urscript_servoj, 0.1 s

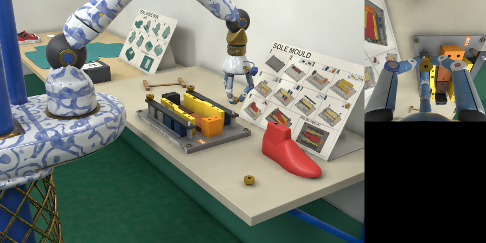R joints 14 41 0 89 0 50 -163, 563 -124 952, 0 0 -100, -86 51 0, 23, tips 0 -18 146, 18 10 146, -17 10 146. Torso joints 591. Base. Camera -317 -1254 1487, 47 79 -40, 85 -52 -1
servoj([0.2434, 0.7089, 0.0012, 1.5578, 0.0000, 0.8766, -2.8483])
rq_move(214)
set_thumb([0.000, -0.018, 0.146])
set_index([0.018, 0.010, 0.146])
set_middle([-0.017, 0.010, 0.146])
set_torso([0.591])
set_base([0.000, 0.000, 0.0000])

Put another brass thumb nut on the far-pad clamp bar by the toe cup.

servoj([0.2912, 0.7217, 0.1003, 1.5666, -0.0785, 0.8526, -2.8496])
rq_move(240)
set_thumb([0.000, -0.008, 0.141])
set_index([0.004, 0.003, 0.138])
set_middle([-0.003, 0.002, 0.138])
set_base([0.000, 0.000, -0.0001])
